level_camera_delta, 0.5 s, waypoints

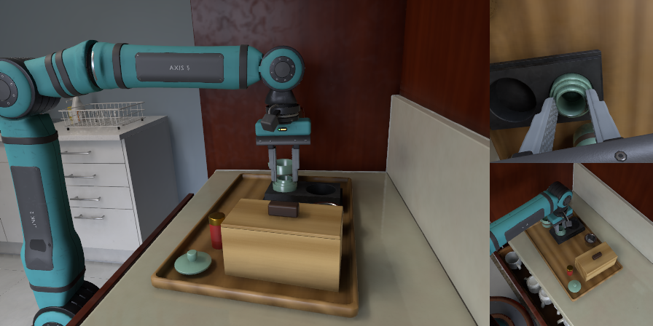R 72 244 672, 0 100 0, -98 0 18, 34. Camera 311, -2 30 95, 100 6 0

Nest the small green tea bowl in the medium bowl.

R500501500500500500511
